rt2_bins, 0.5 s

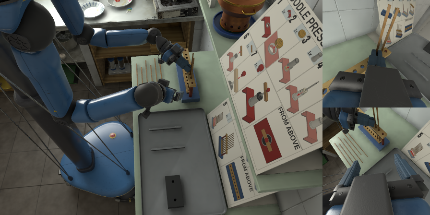R 425 -171 237, 46 54 -70, 77 -64 1, 94. L 558 -11 161, 56 -75 -34, -80 -60 1, 4. Base. Camera 278 -732 978, 11 55 -83, 97 -23 -2

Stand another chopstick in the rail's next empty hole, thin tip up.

0 128 128 128 128 128 128 0 128 128 125 128 128 128 218 128 128 128
